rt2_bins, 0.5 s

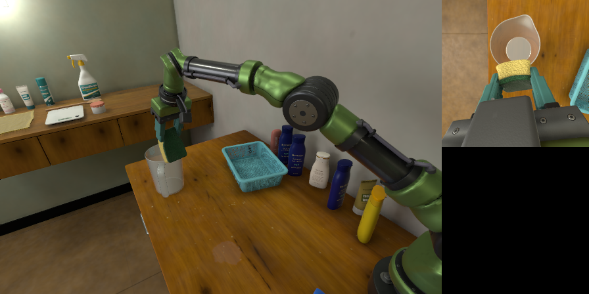R 642 82 236, 39 -2 -92, -13 -99 -3, 47. Camera 105 430 532, 60 -63 -49, -74 -67 -5

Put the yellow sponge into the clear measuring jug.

0 176 122 143 117 80 137 130
